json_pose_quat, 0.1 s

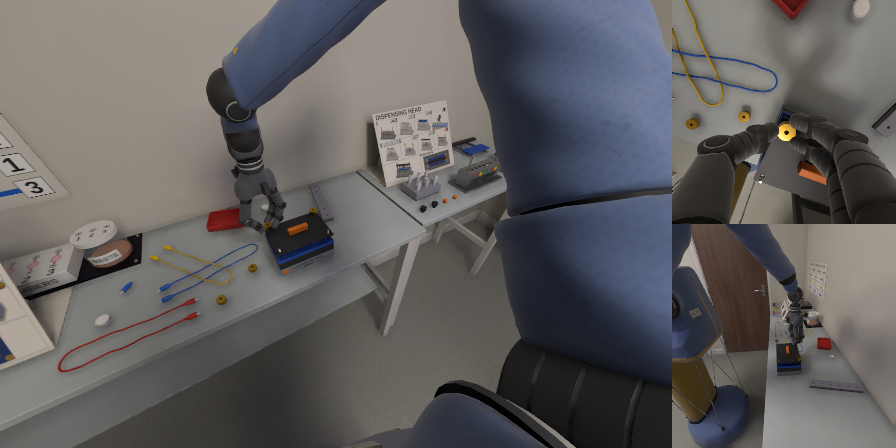R 705 -59 120, 0 0 -100, 45 -89 0, 13, tips 0 -18 176, 15 16 177, -15 18 178. Base. Camera 134 -37 591, 69 -29 -66, -39 -92 0
{"arm": {"position": [0.705, -0.059, 0.120], "rotation": [0.001, 0.973, 0.231, 0.001], "gripper": 0.013, "thumb": [0.000, -0.018, 0.176], "index": [0.015, 0.016, 0.177], "middle": [-0.015, 0.018, 0.178]}, "base": [0.000, 0.000, 0.000]}

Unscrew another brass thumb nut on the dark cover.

{"arm": {"position": [0.704, -0.060, 0.121], "rotation": [0.000, 0.904, 0.428, 0.001], "gripper": 0.000, "thumb": [0.000, -0.007, 0.172], "index": [0.015, 0.011, 0.175], "middle": [-0.015, 0.009, 0.175]}}
